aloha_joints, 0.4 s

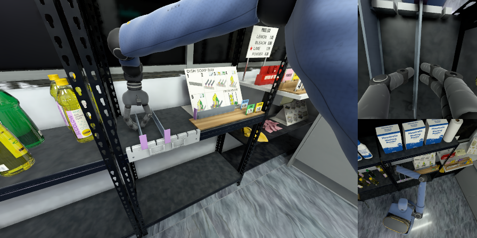R joints 130 -9 -103 89 -66 42 66, 587 343 38, -4 5 -100, -61 79 7, 14, tips 0 -19 176, 15 17 178, -15 17 178. Torso joints 265. Base. Head 14 29. Camera 143 22 348, 85 22 -48, 25 -97 0
[2.277, -0.165, -1.792, 1.550, -1.146, 0.727, 1.160, 0.09, 0.000, -0.019, 0.176, 0.015, 0.017, 0.178, -0.015, 0.017, 0.178, 0.265, 0.000, 0.000, 0.000, 0.249, 0.499]

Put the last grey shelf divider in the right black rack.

[2.307, -0.163, -1.786, 1.530, -1.161, 0.763, 1.141, 0.10, 0.000, -0.020, 0.176, 0.015, 0.018, 0.178, -0.015, 0.018, 0.178, 0.265, 0.000, 0.000, 0.000, 0.249, 0.499]
